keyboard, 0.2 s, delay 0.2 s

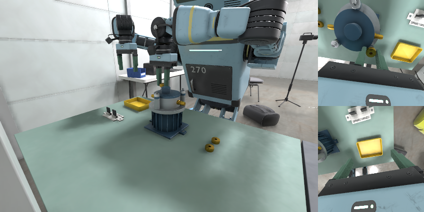R -164 90 779, 0 100 0, -76 0 65, 110. L 15 134 611, 0 100 0, -74 0 68, 28. Base. Camera 311, 0 36 93, 100 1 0

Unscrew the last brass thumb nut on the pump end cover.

L> q23 x6
